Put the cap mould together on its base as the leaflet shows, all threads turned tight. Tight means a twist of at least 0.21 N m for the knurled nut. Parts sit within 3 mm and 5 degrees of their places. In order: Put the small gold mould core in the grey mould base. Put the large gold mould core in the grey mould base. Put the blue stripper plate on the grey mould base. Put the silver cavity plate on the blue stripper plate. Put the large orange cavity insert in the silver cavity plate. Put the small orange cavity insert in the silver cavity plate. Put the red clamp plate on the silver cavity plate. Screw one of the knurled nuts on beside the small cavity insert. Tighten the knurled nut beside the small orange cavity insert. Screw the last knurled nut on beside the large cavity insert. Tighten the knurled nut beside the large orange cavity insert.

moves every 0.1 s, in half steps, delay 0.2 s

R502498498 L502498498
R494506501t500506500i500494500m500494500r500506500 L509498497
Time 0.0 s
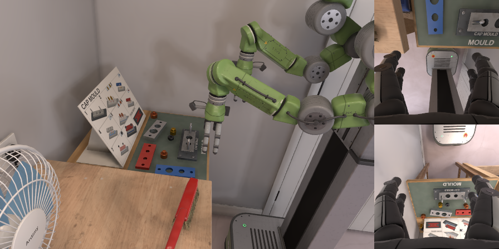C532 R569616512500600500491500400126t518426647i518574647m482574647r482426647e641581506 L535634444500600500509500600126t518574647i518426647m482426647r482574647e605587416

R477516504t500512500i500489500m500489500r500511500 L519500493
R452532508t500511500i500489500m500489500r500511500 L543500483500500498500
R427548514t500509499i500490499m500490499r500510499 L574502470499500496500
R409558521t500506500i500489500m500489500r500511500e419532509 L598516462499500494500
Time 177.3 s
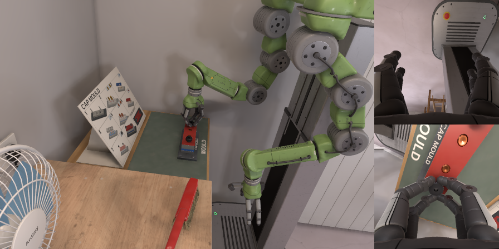C532 R520659510500600500405500469001t519491645i518508646m482504645r482496645e592621527 L585707430517599500501500600126t518574647i518426647m482426647r482574647e640606420

R504498501500620500500
R504498501500612500500
R504498499500572500500
hold
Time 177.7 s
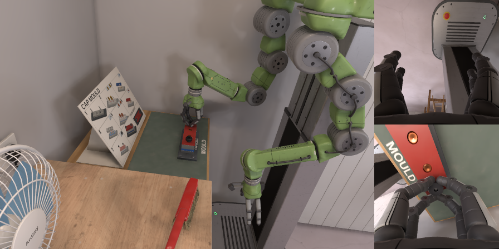C532 R520659510500600500415500553001t519490646i518507646m482505645r482496645e591623527 L585707430517599500501500600126t518574647i518426647m482426647r482574647e640606420

R502498498
hold
Rt499507497i500490495m500488495r500509496
R502498498500496500500t500502499i500496498m500495498r500503498
R502498498500488500500t500499500i500501500m500499500r500499500
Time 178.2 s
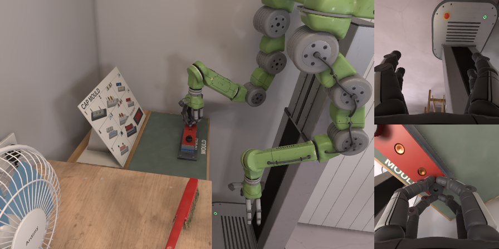C532 R521659510500600500429500570001t519490646i518507645m482507646r482496645e591623527 L585707430517599500501500600126t518574647i518426647m482426647r482574647e640606420

R502498498500476500500t500499500i500501500m500501500r500499500
R502498498500462500500t500498500i500501500r500498500
R502500498500432500500t500497500i500502500m500502499r500498500
R502500500500404498500t500494500i500505499m500506499r500492500
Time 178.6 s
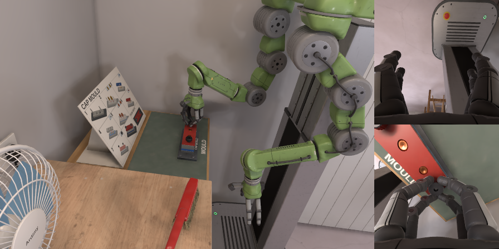C532 R521659510499600500421499561005t519488646i518510646m482509647r482495645e591623527 L585707430517599500501500600126t518574647i518426647m482426647r482574647e640606420

R502498500500392498500t499493500i500506499m500509499r500489500
R500500500500390500500t499497500i500505499m500508500r500489500
R500500500500390502500t499500501m500504501r500494501
R500500500500390500500i500501501r500498501
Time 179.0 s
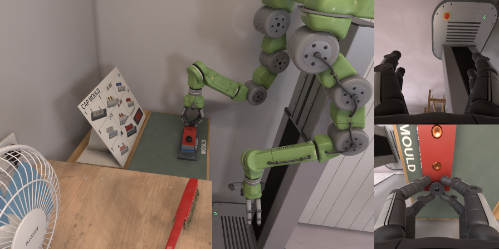C532 R521659510500600500400500496018t519482646i518516646m482515646r482486645e591621527 L585707430517599500501500600126t518574647i518426647m482426647r482574647e640606420

R500500500500388500500t500501500i500499501
R500500500500388500500
R500500500500390500500
R500500500500390500500
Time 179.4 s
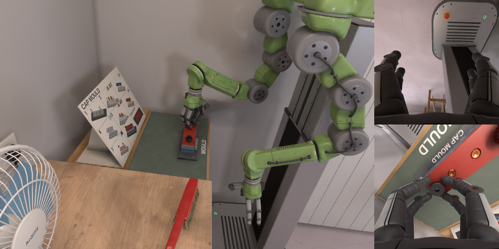C532 R521659510500600500434500424019t518483647i518518646m482518647r482482646e592619527 L585707430517599500501500600126t518574647i518426647m482426647r482574647e640606420

R500498500500388500500
R500498500500388500500
R502500502500390502500
R502500500500396502500
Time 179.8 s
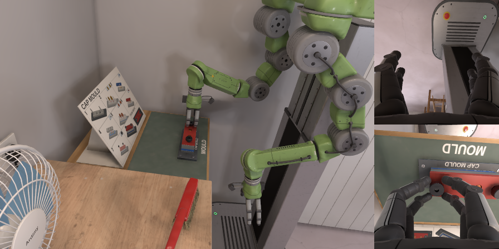C532 R521659510500600500510500401018t518483646i518517647m482517647r482482646e593616527 L585707430517599500501500600126t518574647i518426647m482426647r482574647e640606420

R500500500500434500500
Re502482500 Le500502500
hold
hold
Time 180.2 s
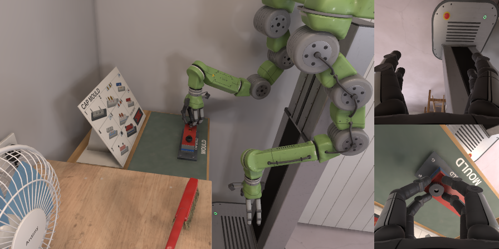C532 R521659510500600500564500424018t518483646i518517647m482517647r482482646e594614527 L586707430517599500501500600126t518574647i518426647m482426647r482574647e640606420

hold
R500498502500504500500t500502500i500497500m500497500r500502500
R500498502500508500500t500504500i500495500m500495500r500504500
R500500500500514500500t500504500i500495500m500495500r500504500
R500500500500518500500t500504500i500495500m500495500r500505500
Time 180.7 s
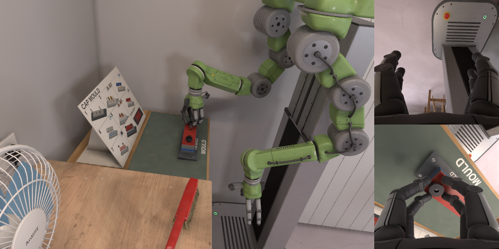C532 R521659510500600500564499423018t518483646i518517647m482517647r482483646e594612527 L585707430517599500501500600126t518574647i518426647m482426647r482574647e640606420

R500500500500528500500t500504500i500495500m500499500r500505500
R500500500500542500500t500504500i500495500r500505500
R500500500500568500500t500504500i500497500r500499500
R500500502500588500500t500504500i500501500
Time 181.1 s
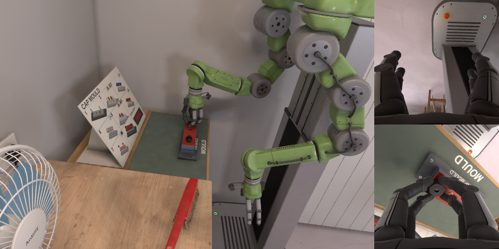C532 R521659510500600500552500415006t518488646i518511647m482514647r482487647e594613527 L585707430517599500501500600126t518574647i518426647m482426647r482574647e640606420

R500500502500592500500t500501500i500499500m500498499r500501500
R500500500500584500500t500504498i500493497m500491497r500509497
R498500500500580500500t500507496i500487494m500484493r500515494
R498500500500580500500t500510495i500485492m500480491r500517492
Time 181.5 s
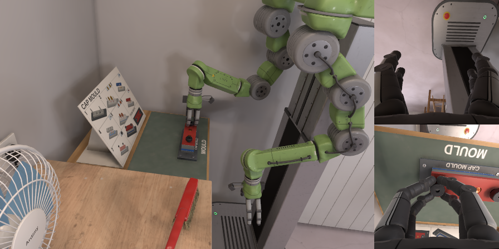C532 R521659510500600500497500400000t518492647i518508646m482515647r482487647e594615527 L585707430517599500501500600126t518574647i518426647m482426647r482574647e640606420

R498498500500580500500t500509496i500489494m500484493r500513494
R498498500500582500500i500488494m500483493r500514494
R498496500500582500500t500510495m500484493
R498496500500580500500t500511495
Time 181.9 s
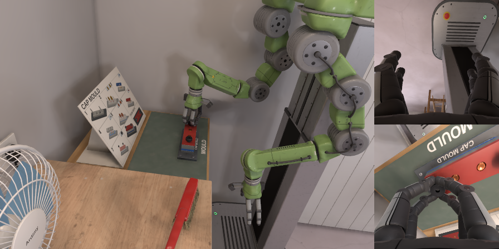C532 R521659510500600500443500418000t519492646i518502644m482511646r482494645e593618527 L585707430517599500501500600126t518574647i518426647m482426647r482574647e640606420

R496496499500580500500
R496496501500582500500
R496496501500580500500
R495496503500554500500i500491495
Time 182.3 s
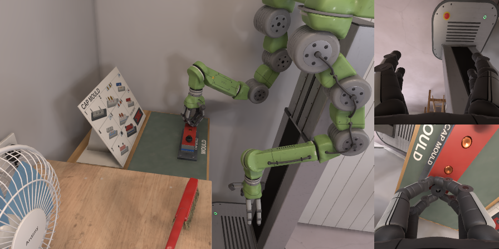C532 R521659510500600500407500463000t519490647i518500644m482512646r482496644e592620527 L586707430517599500501500600126t518574647i518426647m482426647r482574647e640606420

Rt500513494r500509495
hold
R500500502500500500500t500513494i500493495
Ri500494495
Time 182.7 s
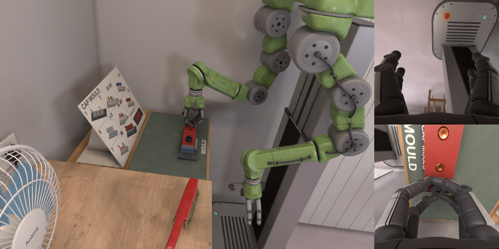C532 R521660509500600500400500499000t519489647i518498644m482513646r482498644e592621527 L586707430517599500501500600126t518574647i518426647m482426647r482574647e640606420

Rt500512494
Ri500494495
Rt500511494i500495495
hold
R498498502t500504497i500502498m500487495r500502498
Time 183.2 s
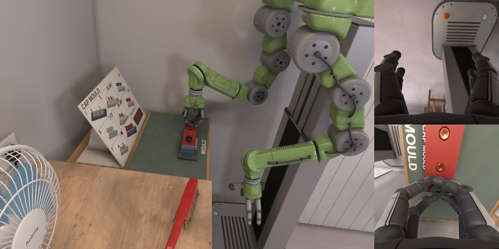C532 R522660509500600500400500497000t519489646i518499643m482513646r482498644e592621527 L585707430517599500501500600126t518574647i518426647m482426647r482574647e640606420

R498494502t500488500i500521503m500504499r500484502
R491480505t500473501i500539504m500520500r500468503
R483460507t500471501i500543504m500524500r500465503
R457440517t500481500i500540502m500521500r500474501e459456491 Le500502500
R431424527t500493500i500515500m500510500r500488500
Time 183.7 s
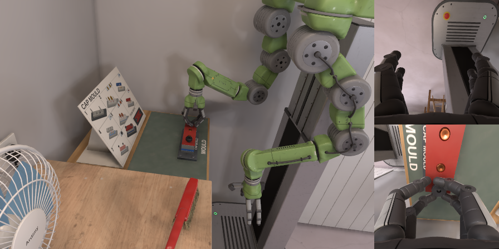C532 R521658509500600500400500498016t519477646i518509644m482519646r482486645e591620527 L585707430517599500501500600126t518574647i518426647m482426647r482574647e640606420

R413438532t500499500i500502500m500503500r500496500
R412474532t500501500i500496500
R431498525t500502500i500496500
R459508515i500497500
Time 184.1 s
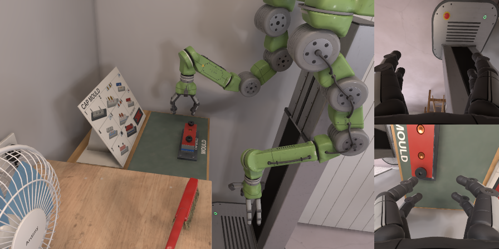C532 R508645514501600500400501499069t519459647i518544647m482538647r482462647e579610525 L586707430517599500501500600126t518574647i518426647m482426647r482574647e640607420

R483508507
Rt500501500
Ri500499500
R502500500t500501500i500498500
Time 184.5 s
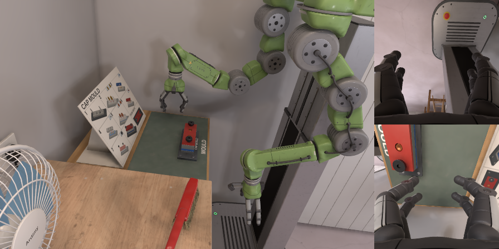C532 R498646518501600500400501499063t519461647i518540647m482538647r482462647e569610525 L585707430517599500501500600126t518574647i518426647m482426647r482574647e640607420

Rt500501500
Ri500499500
hold
hold
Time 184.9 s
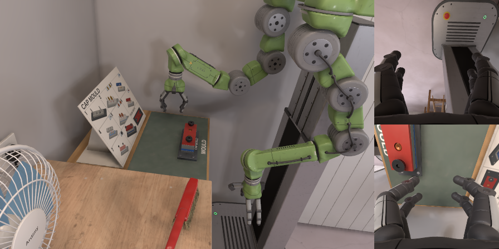C532 R498646518501600500400501499061t519461647i518538647m482538647r482462647e569610525 L585707430517599500501500600126t518574647i518426647m482426647r482574647e640607420

hold
hold
hold
hold
